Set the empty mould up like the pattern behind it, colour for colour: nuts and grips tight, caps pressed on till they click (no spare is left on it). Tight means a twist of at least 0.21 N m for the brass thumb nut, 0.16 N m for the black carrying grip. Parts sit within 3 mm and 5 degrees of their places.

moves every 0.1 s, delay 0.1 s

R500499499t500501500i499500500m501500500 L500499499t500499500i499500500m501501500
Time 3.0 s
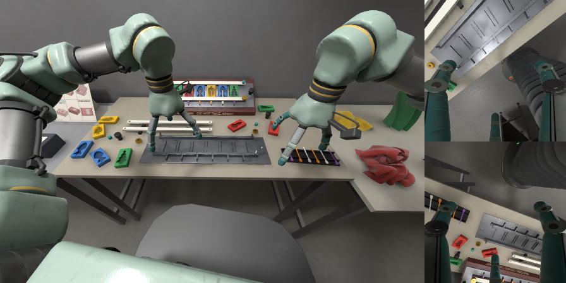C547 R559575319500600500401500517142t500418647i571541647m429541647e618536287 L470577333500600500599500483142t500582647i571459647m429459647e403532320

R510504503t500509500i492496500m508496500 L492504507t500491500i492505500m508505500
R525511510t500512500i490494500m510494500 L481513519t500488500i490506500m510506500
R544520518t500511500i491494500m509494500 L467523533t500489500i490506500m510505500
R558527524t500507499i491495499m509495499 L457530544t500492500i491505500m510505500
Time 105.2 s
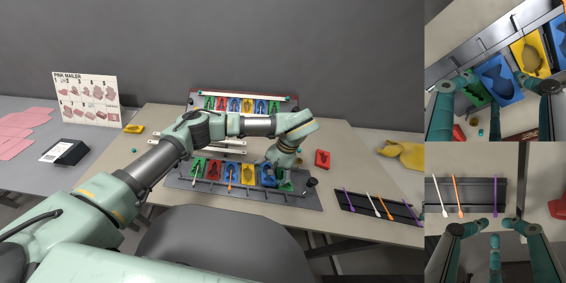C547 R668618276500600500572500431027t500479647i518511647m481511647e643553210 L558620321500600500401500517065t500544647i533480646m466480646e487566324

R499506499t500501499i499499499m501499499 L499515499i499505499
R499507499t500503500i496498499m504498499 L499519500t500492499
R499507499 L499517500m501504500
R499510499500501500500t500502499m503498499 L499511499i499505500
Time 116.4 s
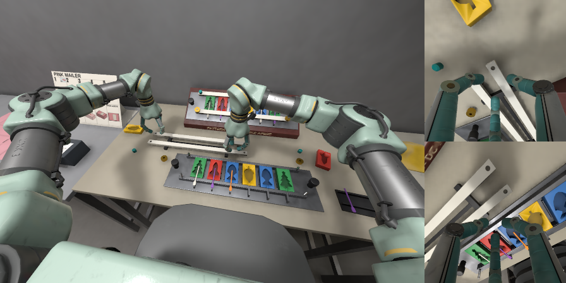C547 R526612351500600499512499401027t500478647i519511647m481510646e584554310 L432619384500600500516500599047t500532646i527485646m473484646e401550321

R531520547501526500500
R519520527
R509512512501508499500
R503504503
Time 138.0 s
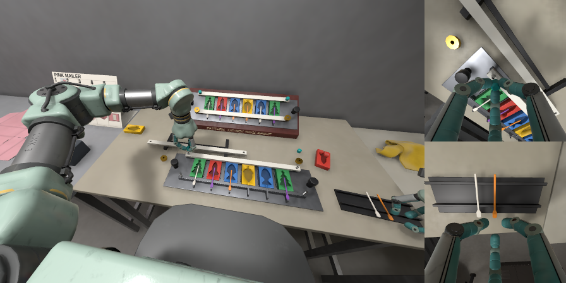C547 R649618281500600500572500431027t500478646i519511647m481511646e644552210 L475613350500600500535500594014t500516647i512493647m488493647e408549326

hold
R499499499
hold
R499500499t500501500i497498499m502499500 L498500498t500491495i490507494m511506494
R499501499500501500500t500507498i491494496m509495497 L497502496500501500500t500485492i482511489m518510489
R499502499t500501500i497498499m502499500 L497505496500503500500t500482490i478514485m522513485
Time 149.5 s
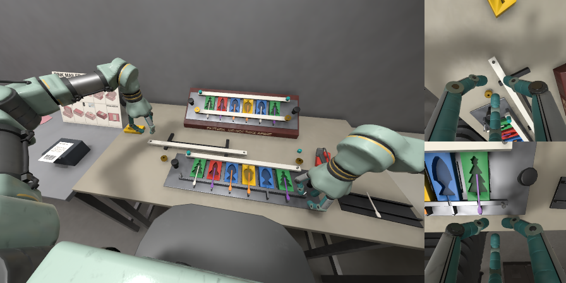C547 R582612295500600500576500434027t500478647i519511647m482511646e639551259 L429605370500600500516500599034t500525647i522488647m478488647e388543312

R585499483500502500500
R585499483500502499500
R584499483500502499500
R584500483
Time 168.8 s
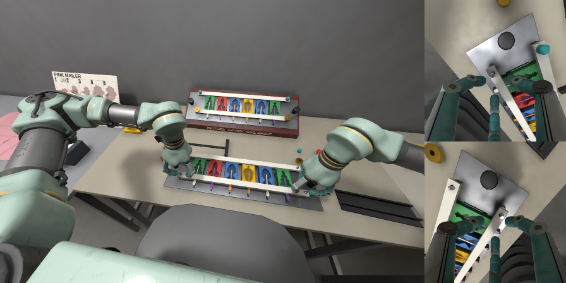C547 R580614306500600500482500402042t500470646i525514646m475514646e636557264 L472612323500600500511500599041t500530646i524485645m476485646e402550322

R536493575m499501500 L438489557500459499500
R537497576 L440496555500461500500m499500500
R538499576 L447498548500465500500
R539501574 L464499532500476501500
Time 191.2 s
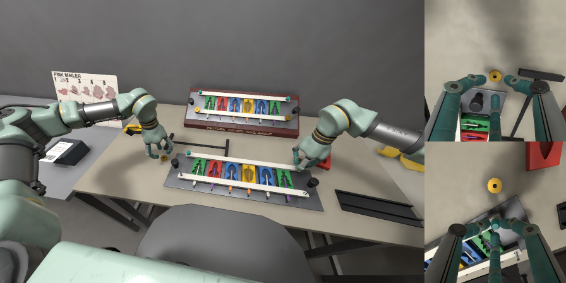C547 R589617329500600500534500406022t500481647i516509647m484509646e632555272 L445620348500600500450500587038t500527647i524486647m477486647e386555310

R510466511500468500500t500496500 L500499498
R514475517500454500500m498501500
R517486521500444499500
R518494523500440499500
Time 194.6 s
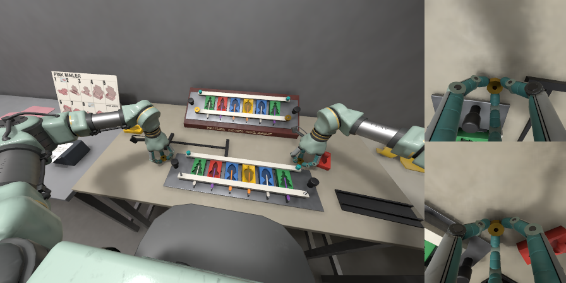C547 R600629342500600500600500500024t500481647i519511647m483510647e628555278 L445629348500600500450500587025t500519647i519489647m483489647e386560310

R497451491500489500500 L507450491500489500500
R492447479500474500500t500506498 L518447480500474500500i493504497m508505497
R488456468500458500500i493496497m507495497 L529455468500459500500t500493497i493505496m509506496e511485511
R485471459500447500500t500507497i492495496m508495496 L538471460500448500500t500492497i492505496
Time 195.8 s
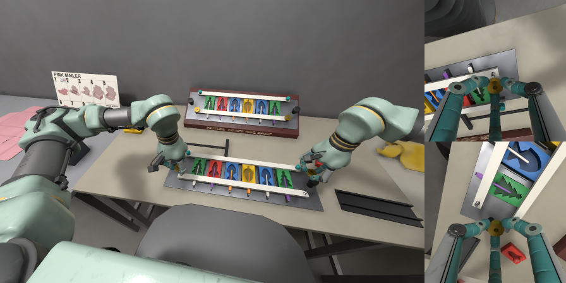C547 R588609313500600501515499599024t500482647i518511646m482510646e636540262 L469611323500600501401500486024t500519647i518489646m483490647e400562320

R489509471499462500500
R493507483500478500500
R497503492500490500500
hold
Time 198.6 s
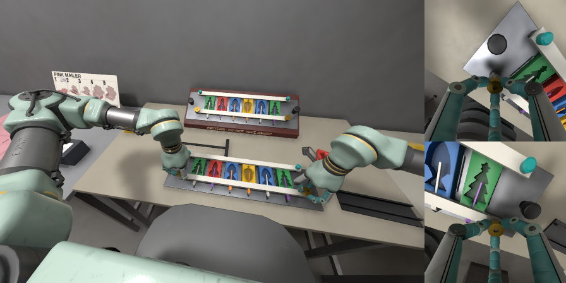C547 R584619303500600500592500462022t500482646i518510646m482510646e639554259 L470619322500600500554500584023t500519646i518490646m484490646e401549322

R501500500500578500500 L499500498500577500500i483511491m517513489
R501500500500578499500 L499500498500577500500
R501500500500578499500 L499500498500578500500
R501500499500577500500 L499500499500578500500
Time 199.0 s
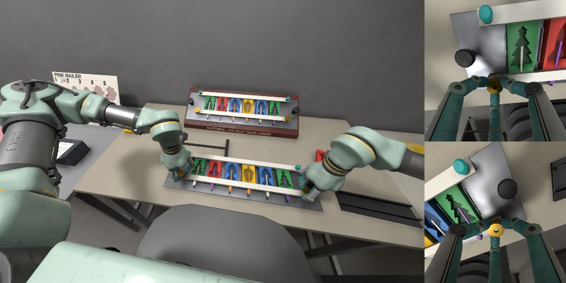C547 R584620303500600500531500405022t500483646i518510646m482510646e639559258 L470620322500600500599500514023t500519646i518490646m484490646e402544322

R501500499500577500500 L499500499500577501500
R501500499500577500500 L499500499500577500500
R501500498500577500500 L500500499500577500500e509481501
R500500498500577500500e498513500 L500500499500577500500t500484492i484513491m517514490
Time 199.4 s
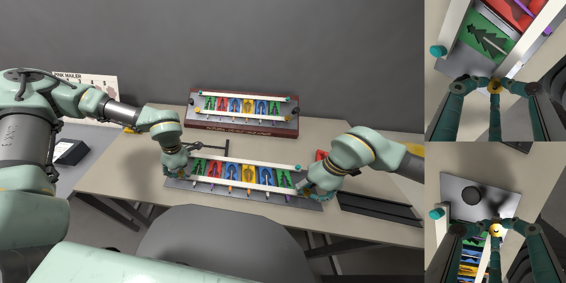C547 R585620303500600500448500415022t500483646i518510646m483510646e638563258 L470620322500600500575500434023t500519646i518489646m484490646e403538322

R500500498500577500500 L500499499501577500500
R500500498500577500500 L500499499501577500500
R500500498500578500500t499514493i482492491m519488488 L500500499500578500500
R499500498500578500500 L500500499500578500500
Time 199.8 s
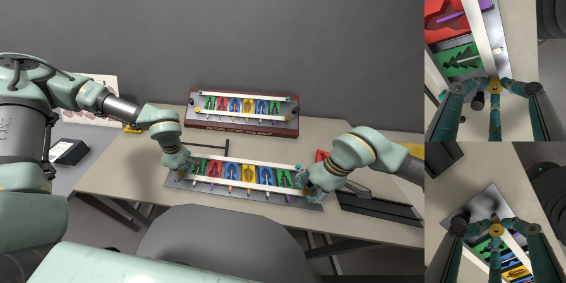C547 R585620303500600500401500484022t500483646i518510646m483510646e638567257 L470619322500600500499500400023t500519646i517489646m483490647e406532322

R499500498500578500500 L500500499500578500500
R499500498500573500500 L500500499500573500500
R499499498500553500500 L500500499500553500500
R499499499500530500500 L499500499500530500500
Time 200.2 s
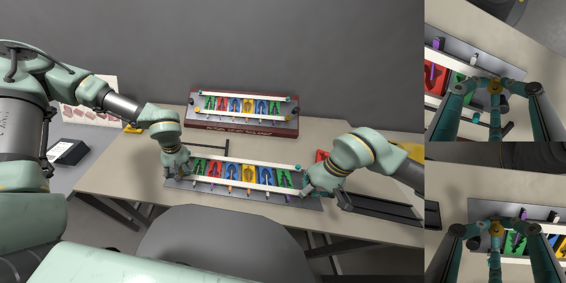C547 R585620302500600500423500563022t500483646i518510646m483510646e637573257 L470620322500600500424500435023t500519646i517490646m483491647e408527322

hold
Li486514491m518513489
Rt499514493i481493491m518487489
hold
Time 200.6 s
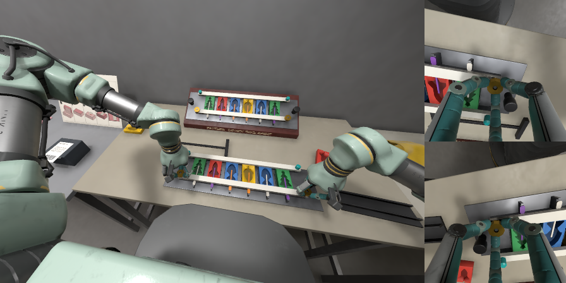C547 R585620302500600500434500576022t500483646i518510646m483510646e636574257 L470620322501600500414501449023t500519646i517490646m483491647e409525322

R499499500500499500500t500507497i490496496m510493495 L500499498500499500500t500491496i493507496m510507495
R499498500500498500500t500501500i500499500m501500500 L500499498500497500500t500499500i499500500m500500501
R498498501500493500500t500499500i502500500m499501500 L500499498500492500500t500501500i501499500m499499500
R499498501500485500500t500498500i502501500m498502500 L500499498500484500500t500503500i502499500m498499500
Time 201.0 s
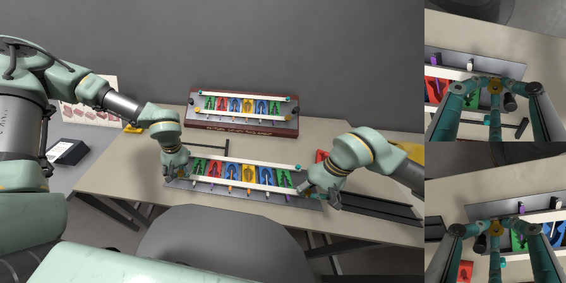C547 R585620302500600500434500575025t500481647i519510647m482510646e636574257 L470619322500600500415500448025t500520647i518489646m482490647e409525322

R499498500500470500500t500497499i503502499m498502499 L500499498500469500500t500504499i503499499m497499499
R499498500500451500500t500494499i505503500m495503500 L500499499500450500500t500506500i506497500m494498499e497509501
R499499499500435500500t500493499i503502500m496502500 L499499499500435500500i504498500m495498499
R499499499500426500500t500495500 L499499499500426500500
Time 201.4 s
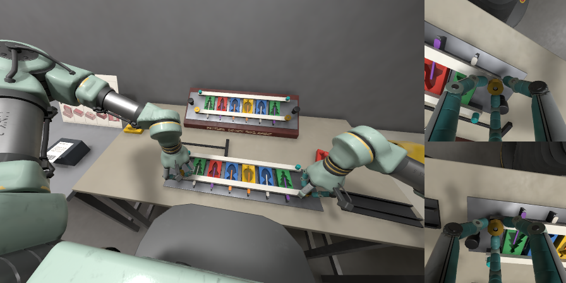C547 R584619303500600500411500546034t500476646i523512646m478513646e637572257 L470619322500600500440500420035t500525646i522487646m478488647e408527322

R499499498500422500500i501501500 L499499499500423500500i501500500m499499500
R499498499500421500500t500500501 L499499499500421500500
R499498499500421500500 L500499499500421500500
R500499499500421500500 L500499499500421500500
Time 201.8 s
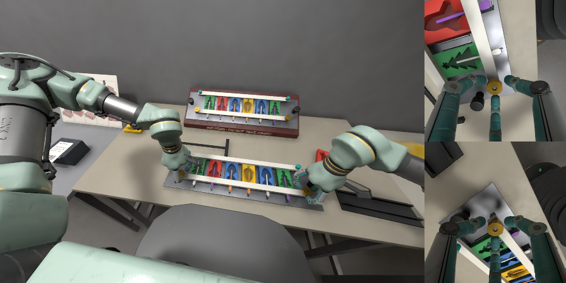C547 R584619303500600500407500462039t500472647i524513646m477513646e638567258 L470619322500600500521500402039t500527647i523487646m476486646e406531322

R500499499500421500500 L499499499501421500500
R500499499500421500500 L499499499501421500500e493517500
R499498499500421500500 L499499499501421500500
R499498499500421500500 L500499499500421499500
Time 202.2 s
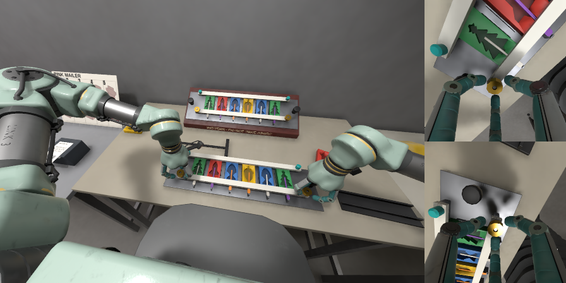C547 R584619303500600500470500405039t500472647i524514646m477513646e638562258 L470619322500600500589500454039t500527647i523487646m476486646e403538322

R499498499500421500500 L500499499500421499500
R499499499500422500500 L499499499500421500500
R499499499500422500500 L499499499500421500500
R500499499500421500500e500485502 L499499499500421500500e499516500
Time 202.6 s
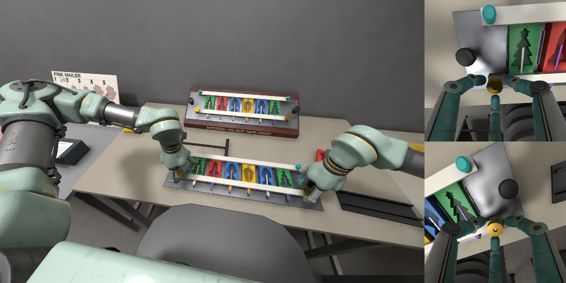C547 R584619303500600500555500416039t500472647i524514646m477513646e639558258 L470619322500600500592500539039t500527647i523487646m476486646e402544322

R500499499500421500500 L499499499500421500500
R500498499500421500500 L500499499500421500500
R499499499500421500500 L500499499500421500500
R499499499500421500500 L500499499500421500500
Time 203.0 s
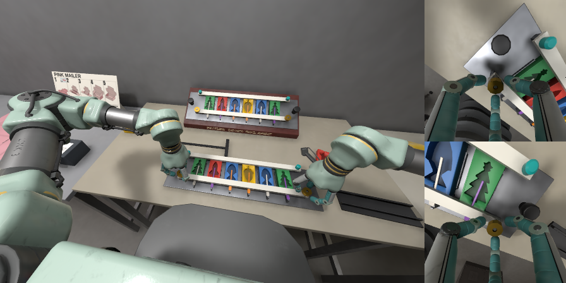C547 R584619302500600500599500489039t500472647i524514646m477513646e639553259 L470619322500600500528500596039t500527647i523487646m476486646e400550321

R499499499500421500500 L499499499500421500500
R500498499500421500500 L499499499500422500500
R500498499500421500500 L499499499500422500500
R500498499500421500500 L500499499500421500500
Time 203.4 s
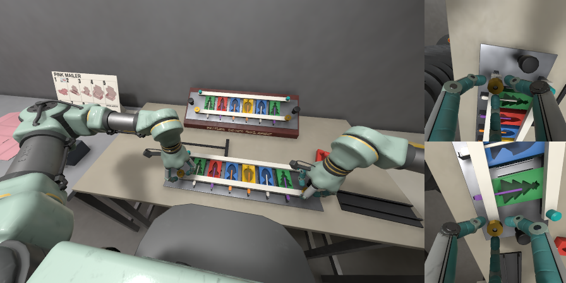C547 R584619302500600500572500570039t500472647i524514646m477513646e639550259 L470619322500600500444500583039t500527647i523487646m476486646e400557321

R499499499500421500500 L500500499500421500500
R499499499500421500500 L500500499500421500500
R499499499500435500500e497486504 L499499499500434500500
R500499499500458500500 L499499499500458500500e501509499
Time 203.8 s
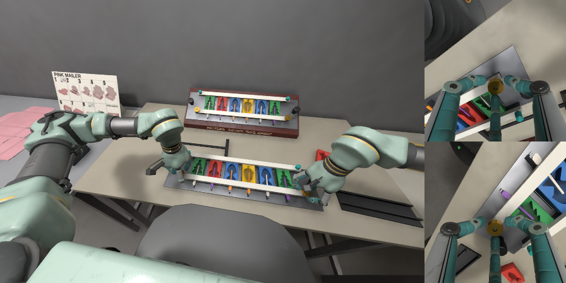C547 R584619302500600500492500600039t500472647i524514646m477513646e638546259 L470619322500600500400500509039t500527647i523487646m476486646e400564320

hold
hold
hold
hold
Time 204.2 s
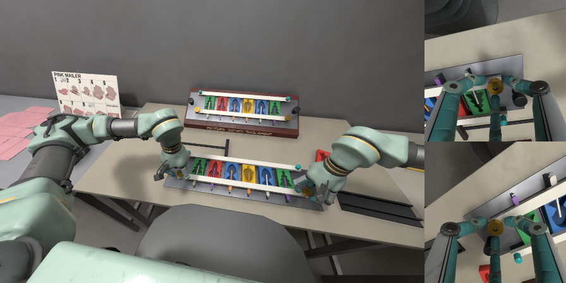C547 R584620302500600500466500594039t500472647i524514646m477513646e638543260 L470619322500600500401500483039t500527647i523487646m476486646e400567320

R499498499500502500500t500505500i497499501m503499501 L500499499500501500500t500496500i497502500m503502500
R499498499500503500500t500511500i490495501m509495501 L500499499500503500500t500490500i491505500m510505500
R499498499500505500500t500504499i495497499m504498499 L500499499500505500500t500498499i498501499m502501499
R499499499500507500500t500503499i497498499m502499499 L499499499500507500500t500493497i492505496m509505496
R499499499500515500500t500503499i497498499m503498499 L499499499500515500500t500489494i487507493m513507493
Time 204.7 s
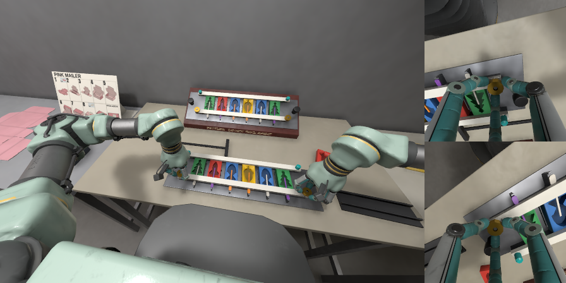C547 R584619302500600500469500595027t500479647i518511647m481511647e638543260 L470619322500600500401500486027t500522647i518490646m481489646e400566320

R499499499500526500500t500510497i490494496m511494496 L499498499500526500500t500487495i486508494m514508493
R499499499500544500500t500515494i482490491m517490491 L500498499501544500500
R499499499500560500500t500517492i480489488m519489489 L500498499501560500500m514507493
R499499499500571500500i480489489 L500498499500571500500t500491496i491506495m511505495
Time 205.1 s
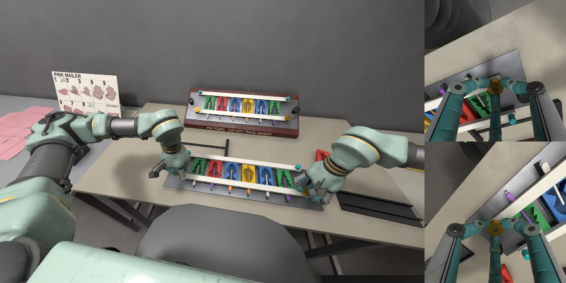C547 R584620302500600500493500600023t500480647i517510646m483510646e638545259 L470620322500600500401500511023t500520646i516491645m482490645e400564320

R499498500500576500500t500515493i481489489 L500498499500576500500m512505495
R499498500500577500500 L500498499500578500500t500489495i489507494m513506494
R500498500500578500500 L500499499500578500500t500487494i487508493m515507493
R500498500500578500500 L500498499500578500500i486508492m516508492
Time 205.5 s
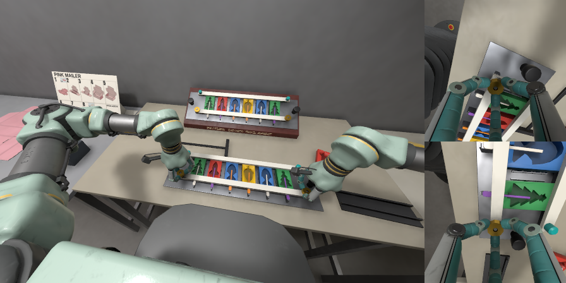C547 R584620302500600500568500574023t500481646i516510646m483510646e638549259 L470620322500600500439500579024t500521646i516491645m482490645e400558321

R500498500500578500500 L500498499500578500500
R500498500500578499500 L500498499500578500500m515508492
R500498500500578499500 L500498498500578500500e504477502
R500498500500578499500 L500498498500578500500
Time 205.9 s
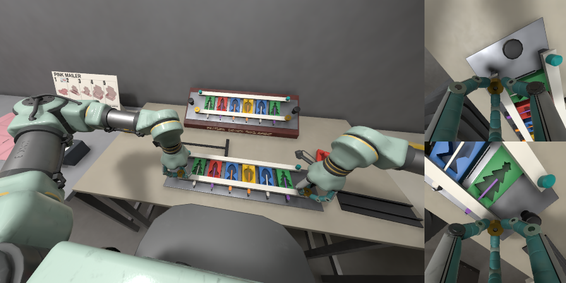C547 R584620302500600500600500496023t500481646i517510646m483509646e639553258 L470620322500600500522500598023t500520646i516491645m483491645e400552321

R500498499501578500500 L500498498500578500500
R500499499501578500500 L500499498500578500500
R500498499501578500500 L500498498500578500500
R500498499500578500500 L500498498500577500500
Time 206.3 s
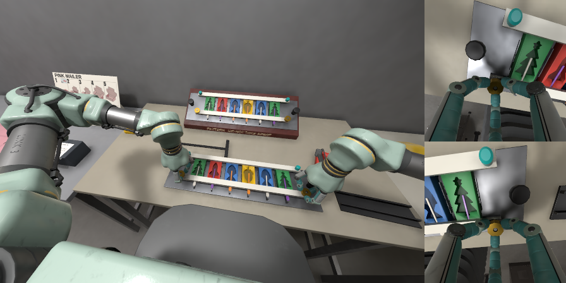C547 R584621302500600500561500421023t500481646i517510646m483509646e639558258 L470621322500600501589500546023t500520646i517491645m483491645e402546322

R500498499500578500500 L500498498500577500500
R500498499500578500500i482487489m520490489 L500498498500578500500
R500498499500578500500 L500498498500578500500
R500498499500578500500 L499499498500578500500
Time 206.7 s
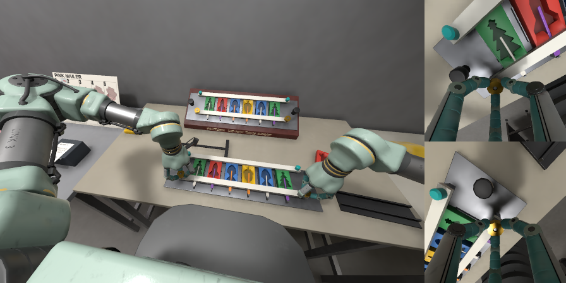C547 R584621302500600500479500402023t500481646i517510646m483510646e639562257 L470621322500600500593500462023t500520646i517491645m483490645e403540322

R500499499499578500500 L499498498500578500500i485509491m515508492
R500498499499578500500 L499498498500578501500e510480500
R500498499500578500500e497513503 L500498499500578501500
R500498498500578500500 L500498499500577500500
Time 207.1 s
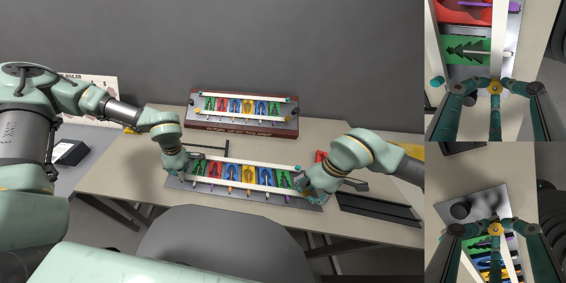C547 R584621302500600500412500453023t500481646i518509646m484510646e638567257 L470621322500600500531500405023t500520645i517490645m483490645e405534322

R500498498500577500500i480489489m518489490 L500498499500577500500
R499498498500577500500 L499498499500578500500
R499499499500574500500 L499498499500574500500
R499498499500554500500 L499498499500554500500
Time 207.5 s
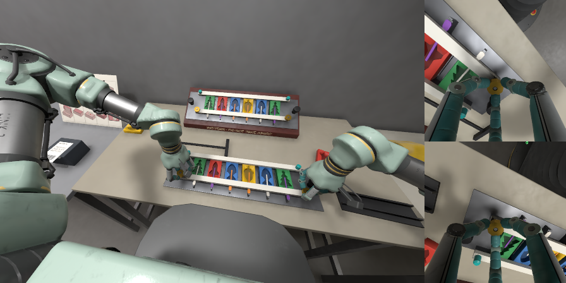C547 R584620302500600500407500537023t500481646i518509646m484510646e637570257 L470620322500600500448500415023t500520645i516490645m482491645e408527322

L500498499500530500500
Le504495501
R499498499500503500500
Li486510492m516506492
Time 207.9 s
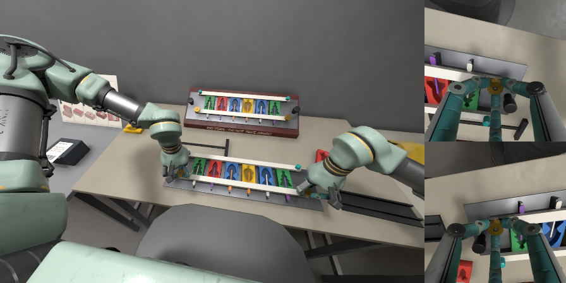C547 R584620302500600500434500575022t500481646i517509646m484510646e636573257 L470620322500600500415500448023t500520646i516490644m482491645e409525322

hold
hold
hold
R499498499500498500500t500511495i484491492m514492493 L500498499500499500500t500491496i489507494m512505494
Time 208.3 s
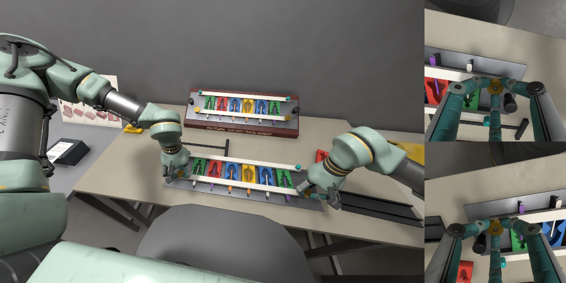C547 R584620302500600500434500576022t500481646i517509646m484510646e636574257 L470620322500600500414500448023t500520646i516491644m483490645e410524322

R499498499500496500500t500504499i494497498m505497498 L500498499500496500500t500497499i496502499m504502499
R499498499500489500500t500499500i501500500m499500500 L500498499500489500500t500501500i501500500m499500500
R499499499500479500500t500498500i502501500m499501500 L499498498501479500500t500502500i502499500m498499500
R499499499500460500500t500497499i503501499m498502499 L499499498501460500500t500502500i502498500m497498500
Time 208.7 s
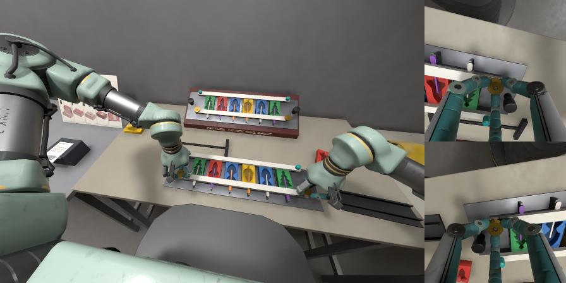C547 R584620302500600500431500573025t500479647i518510647m482510646e636573257 L470620322500600500417500445025t500522646i517491645m482490646e410524322

R499499499500442500500t500496499i504502499m498503499 L499499498500442500500t500502500i502498500
R500498499500430500500t500495500i505503500m495504500 L499500499500429499500
R500499499501424500500 L499499499500424499500t500502500
R499499499501422500500i502502501 L499500499500422500500i501499500
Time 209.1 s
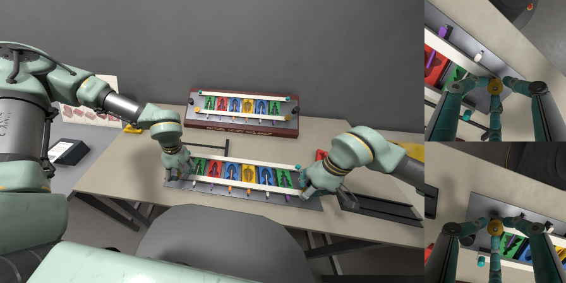C547 R584620303500600499404500527034t500475646i522512646m479512646e637570258 L470620322500600500457500410031t500524646i520489645m479488646e408528322

R499499498500421500500 L499499499500421500500t500502500i502498501m499499500e494516501
R499498499500421500500 L499499499500421500500i503498501m498499500
R500498499500421500500 L499499499500421500500t500502500m498499501
R500498499500421500500 L499499499500421500500i502499501
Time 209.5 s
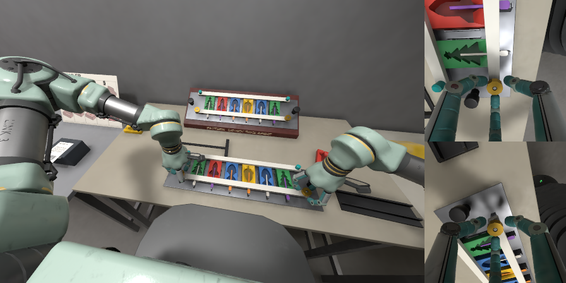C547 R584620302500600500418500443039t500473647i524514647m476514646e638565258 L470620322500600500542500409035t500526646i522488646m478487646e405534322

R499499499500421500500 L499499499500421500500
R499499499500421500500 L499499499500421500500
R499499499500422500500 L500499499501421500500
R500498499500422500500 L500499499501421500500
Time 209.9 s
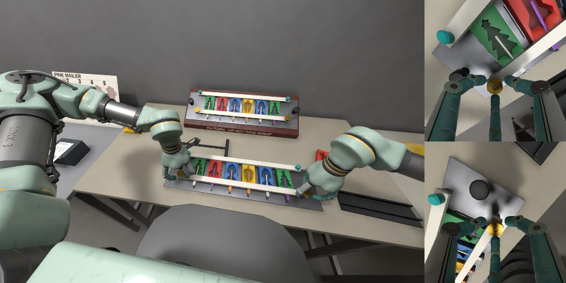C547 R584620302500600500492500400039t500473647i524514647m476514646e638560258 L470620322500600500597500475038t500527646i523487647m477486647e403540322

R500498499500421500500 L500499499501421500500e497517500
R500499499500421500500 L499499499500421500500
R499499499500421501500 L499499499500421499500
R499499499500421500500 L499499499500421500500
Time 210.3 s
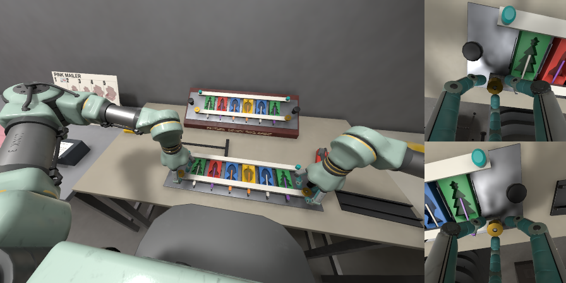C547 R584620302500600500572500430039t500473647i524514647m476514646e639556258 L470620322500600500581500559038t500528646i524487647m477486647e401546322

R499498499500421500500 L500499499500422500500
R499498499500421500500 L500499499500422500500
R500498499500421500500 L500499499500421500500
R500499499500421500500e498486503 L499499499500421500500
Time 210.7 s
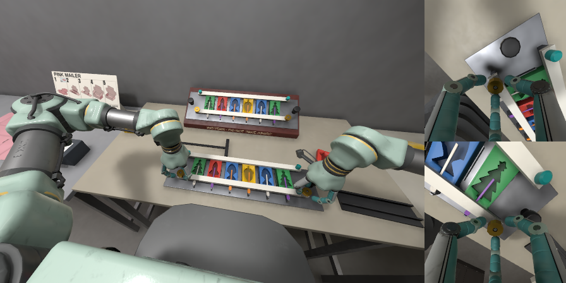C547 R584619302500600500599500511039t500473647i524514647m476514646e639552259 L470619322500600500507500600038t500528646i524487647m477486647e400552321

R500499499500421500500 L499499499500421500500e499520498
R499499499500421500500 L499499499500421500500
R499498499500421500500 L500499499500421500500
R499499499500422500500 L500500499500421500500
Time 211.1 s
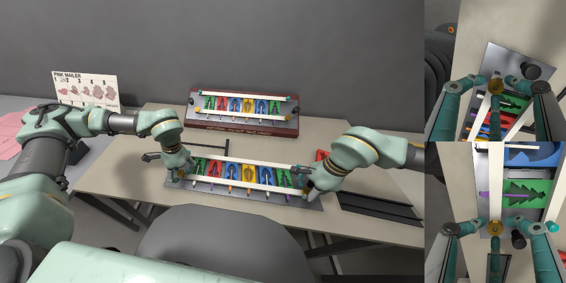C547 R584620302500600500554500584039t500473647i524514647m476514646e638548259 L470620322500600500427500568038t500528646i524487647m477486647e400560321

R500499499500426500500 L500500499500425500500
R500499499500446500500 L500499499500446500500
R500498500500469500500 L500499499500470500500
hold
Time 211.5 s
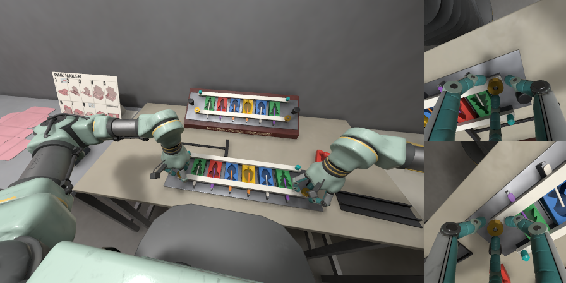C547 R584620302500600500476500597039t500473647i524514647m476514646e638545260 L470620322500600500400500493038t500528646i524487647m477486647e400567320

R499498499
hold
hold
R499499499500502500500t500508500i492495499m506496500 L499499499500501500500t500493500i493504500m507504500
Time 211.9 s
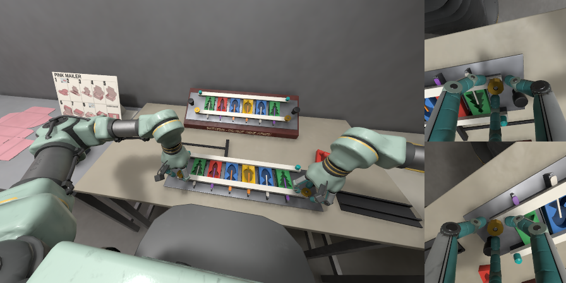C547 R584620302500600500466500594039t500473647i524514647m476514646e638544260 L470620322500600500401500483038t500528646i524487647m477486647e400568320

R499499499500503500500t500502500i497498499m501499500 L499499499501503500500t500498500i498501499m502501499
R500499499500505500500t500507498i491495497m508495497 L499499499501505500500t500495499i492505497m508505497
R500499499500507500500t500505500i496498500m504498500 L499498499500507500500t500496500i496502500m504502500
R500499499500515500500t500504501i500500501m503498501 L499498499500515500500t500497501i498501501m502501501
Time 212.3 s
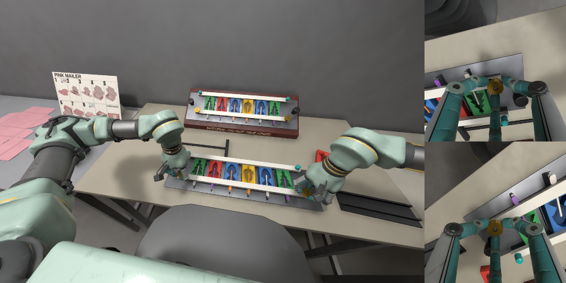C547 R584620302500600500469500595027t500479646i519511646m481511645e638544260 L470620322500600500401500487027t500523646i518490645m482489645e400568320

R500499499500526500500t500501500i498499499m500499500 L499499499500526500500t500497501i502499501m498498501
R499499500500544500500t500506496i489494494m508495495 L500499499500544500500t500497498i494504497m506503497
R499499499500560500500t500509495i486493493m511493494 L500499499500560500500t500491495i487509492m514508492
R499499499500571500500i488494494 L500499499500571500500t500487493i482511490m520511489
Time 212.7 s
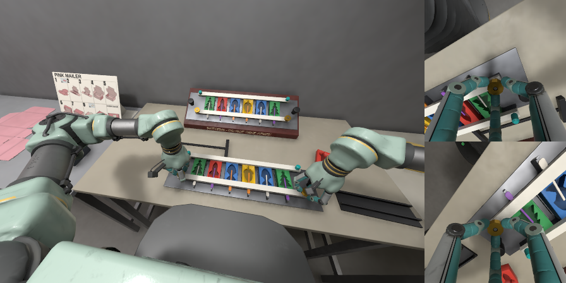C547 R584620302500600500502500600024t500480646i518510645m483511645e638546260 L470620322500600500402500519025t500521646i517490646m482490646e400566320

R500498499500576500500 L500498499500576500500i484508491e501475504
R500498499500578500500t500510495i488493494m512493494 L500498499500578500500m518510491
R499498499500578500500t500511495i486492493m513491493 L500498499500578500500i484507492
R499498499500578500500t500513494i484491492m515490492 L500498499500578500500
